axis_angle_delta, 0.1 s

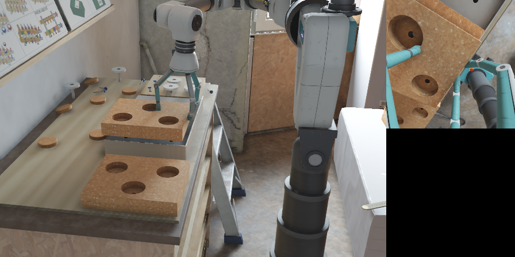R 377 -204 105, 5 0 -100, -100 2 -5, 74, tips 0 -70 198, 18 25 197, -15 25 196. Base. Camera 167 1117 690, 12 -90 -43, -99 -14 1

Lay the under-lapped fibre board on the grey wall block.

position: -0.2 -0.3 -0.2; rotation: -0.46 -0.89 -0.08 0.3; gripper: 5.9; thumb: 0.0 5.1 -0.4; index: -0.2 -3.6 -0.6; middle: 0.1 -3.8 -0.6
base: 0.0 0.0 0.0
